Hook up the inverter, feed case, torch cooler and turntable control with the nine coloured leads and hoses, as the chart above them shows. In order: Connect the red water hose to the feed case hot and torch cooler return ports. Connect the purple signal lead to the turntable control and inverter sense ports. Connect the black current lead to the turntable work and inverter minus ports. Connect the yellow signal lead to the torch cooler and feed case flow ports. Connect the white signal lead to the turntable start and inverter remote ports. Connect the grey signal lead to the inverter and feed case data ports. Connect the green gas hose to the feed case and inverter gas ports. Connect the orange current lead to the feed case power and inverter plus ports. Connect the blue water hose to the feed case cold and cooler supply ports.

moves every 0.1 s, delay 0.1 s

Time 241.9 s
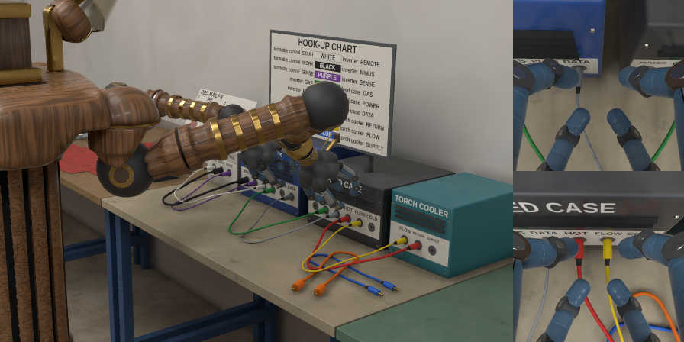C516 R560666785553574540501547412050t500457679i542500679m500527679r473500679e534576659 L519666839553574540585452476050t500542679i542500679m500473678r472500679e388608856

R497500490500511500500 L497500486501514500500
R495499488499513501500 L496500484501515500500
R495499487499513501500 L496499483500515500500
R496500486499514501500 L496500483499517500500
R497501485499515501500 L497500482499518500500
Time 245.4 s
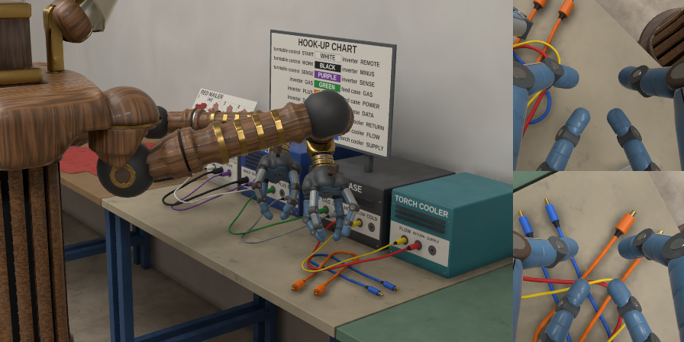C516 R548673724506585448423538552050t500457679i542500679m500527679r473500679e535581661 L514671761491577437422455457050t500542679i542500679m500473678r472500679e421623838

R496504483501517500500 L500501476501518500500
R496505483501517501500 L500502476500518500500
R496506484501516501500 L500502477500518500500
R497508484501516500500 L500503477501518500500
R497511486501514500500 L500504479501517500500
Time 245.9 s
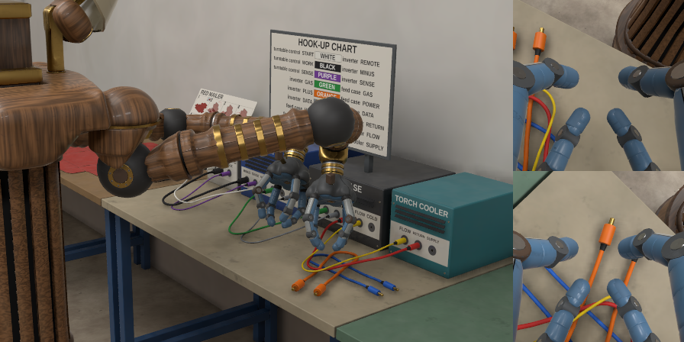C516 R546677715490586450443536574050t500457679i542500679m500527679r473500679e536584651 L514672749470577444412455486050t500542679i542500679m500473678r472500679e437622825

R497513488501511500500 L499505483501514500500
R497509493501506500500 L498503491500508500500
hold
L498499501
hold
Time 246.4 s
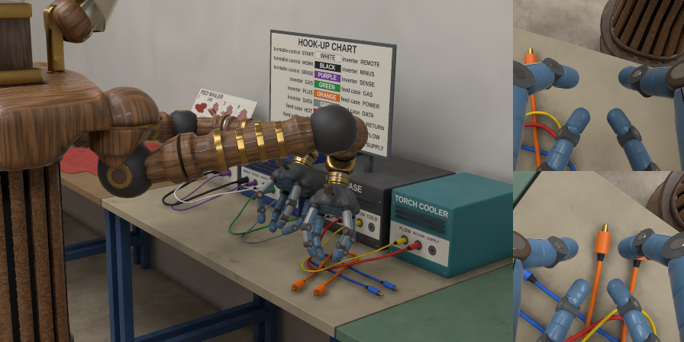C516 R545681711484587453451535580050t500457679i542500679m500527679r473500679e537586647 L513674744462577449411455498050t500542679i542500679m500473678r472500679e442622819

hold
hold
R499499501
L498500500
hold
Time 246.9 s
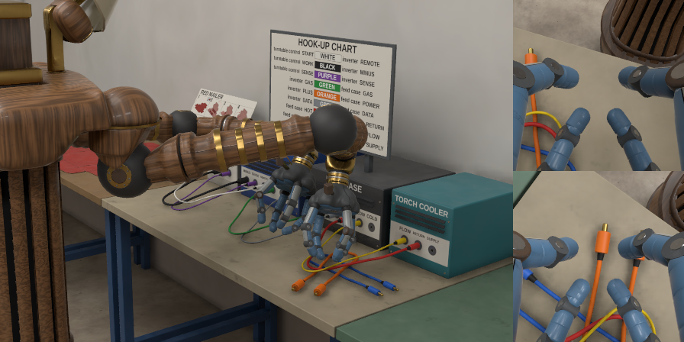C516 R545681712485587453451535580050t500457679i542500679m500527679r473500679e537586648 L513674744462577449411455498050t500542679i542500679m500473678r472500679e442622818

hold
hold
R495511488500498499500
R492524477499495499500
R492532479499495500500
R495533487500497500500
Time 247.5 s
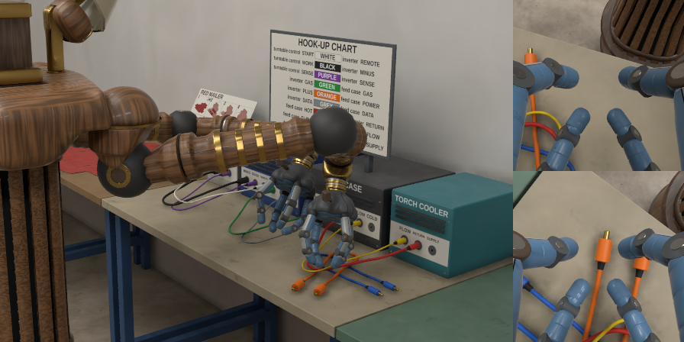C516 R543688705487586451448536577050t500457679i542500679m500527679r473500679e537589643 L513674744462577449411455498050t500542679i542500679m500473678r472500679e442622818

R496528495
R498520499e503519503
R498510500
Rr499501501
Rm497505503r496504503
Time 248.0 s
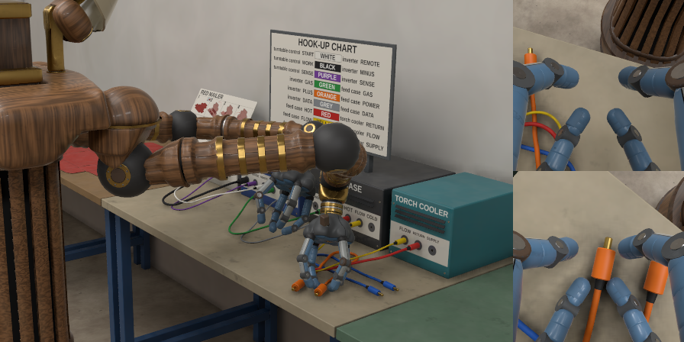C516 R542699704488587451446536576048t500457679i542500679m502525677r475498677e538595643 L513674744462577449411455498050t500542679i542500679m500473678r472500679e442622819

Rm495508504r493505504
Rt500512501i493500501m496492500r508504500
R499502499t500511502m497487495r513503495
Rt500513501i493500501r513503494
Rt500510499i492500500m499495497r506503496
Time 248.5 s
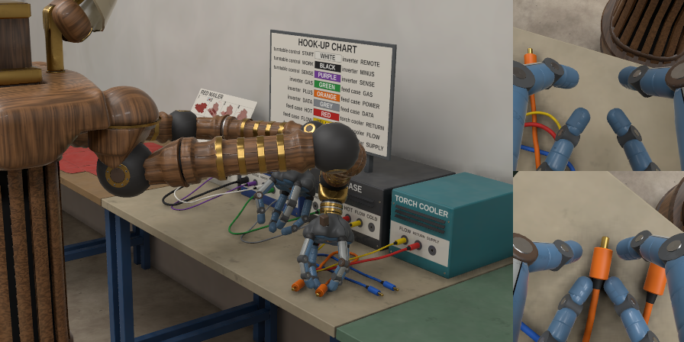C516 R542700703488587451446536577032t500467680i537500680m500518677r482500677e538596643 L513674744462577449411455498050t500542679i542500679m500473678r472500679e442622818

Ri491500499m497496498r506506496
Ri490500499m497495499r507506497
Rm497494498r508506496
hold
hold
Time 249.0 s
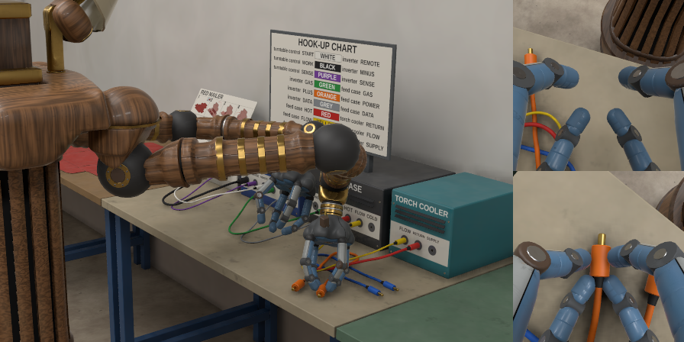C516 R542700703488587451446536577023t500476679i526500680m501518677r483500676e538596643 L513674744462577449411455498050t500542679i542500679m500473678r472500679e442622818

hold
hold
hold
R498499501
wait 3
Rt500502500i494501498m499487493r514500492
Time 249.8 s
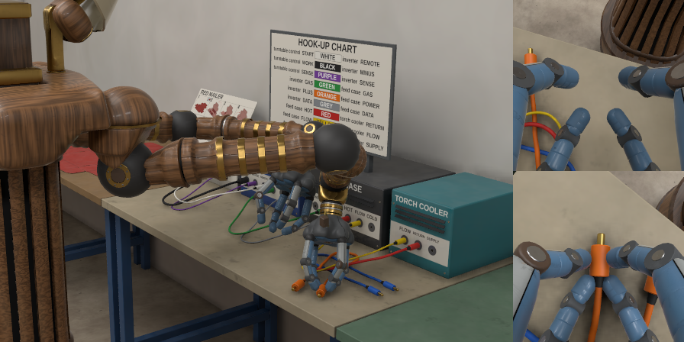C516 R542700703488586451446536576023t500476679i525500680m501518677r483500676e538596643 L513674744462577449411455498050t500542679i542500679m500473678r472500679e442622818

Ri491501498m499485492
Ri489501497r514502492
Ri489500497m496490494r511505494
Rt500503499i489500495
Rt500504498i490500494
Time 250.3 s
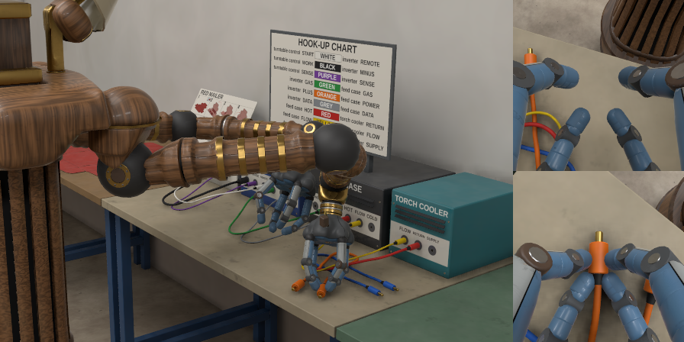C516 R542700703488586451446536576018t500477679i522500680m503514675r486496675e538596643 L513674744462577449411455498050t500542679i542500679m500473678r472500679e442622818

Rt500505498i493500496r511506494
hold
hold
R500491501 L502499495
R503481501 L507499489
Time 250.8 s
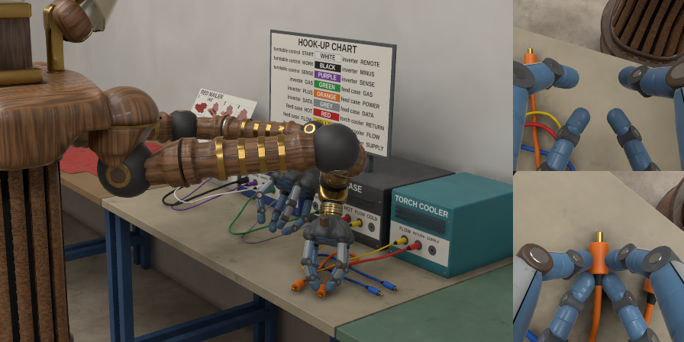C516 R542699704488586451446536576017t500478679i522501679m503515675r486497675e538595643 L514674743462577449411455498050t500542679i542500679m500473678r472500679e443622818

R510473500 L511500483
R519469499 L514500479501500499500
R532470497 L518501473e522495470
R543473494 L522502469e523496464
R548479492 L524504466e523499459
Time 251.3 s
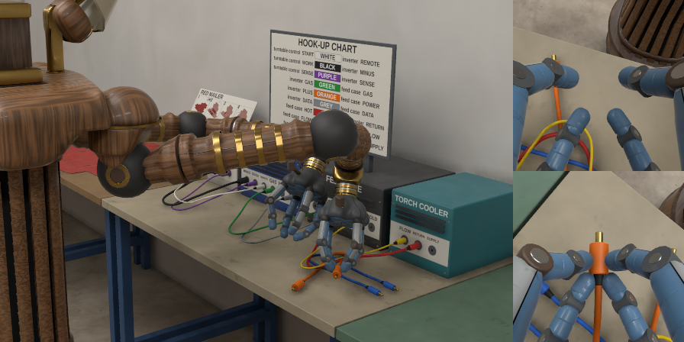C516 R557684702488587451446535577017t500478679i522501679m503515675r486497675e536587642 L523675731462577449411455498050t500542679i542500679m500473678r472500679e452621804

R549485491 L523506466e523501456
R545490491 L519510472e520502459
R538493492 L514513479
R522495496t500499500i500498499 L506508489
Ri500497498 L500502497
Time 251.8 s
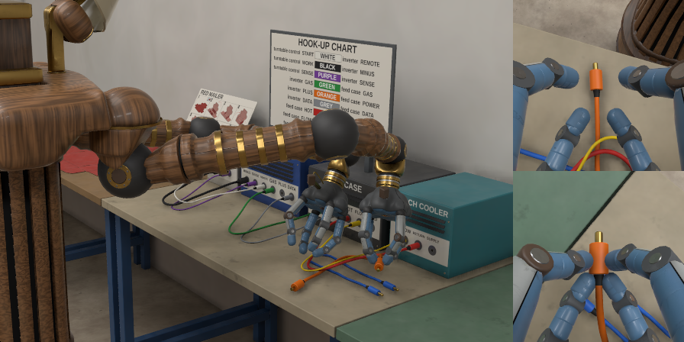C516 R579679698487586451446535577017t500478679i523501679m503515675r486497675e537588645 L533681717462577449411455498050t500542679i542500679m500473678r472500679e460621787

Rt500499500
R498499500t500500499i498497497
Rt500501499i496498498
Rt500502499i495499499
hold
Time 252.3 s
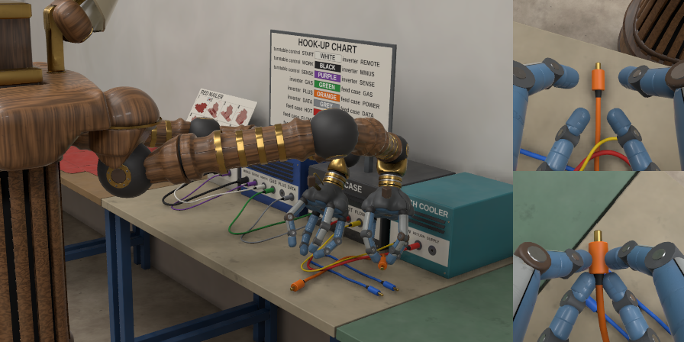C516 R579679698488586451446536576018t500477678i524499678m504515675r486497675e537588645 L533681717463578449411455497050t500542679i542500679m500473678r472500679e460621787

R499499500
hold
hold
L492512491499500500500
L486525483
L486533484500500501500
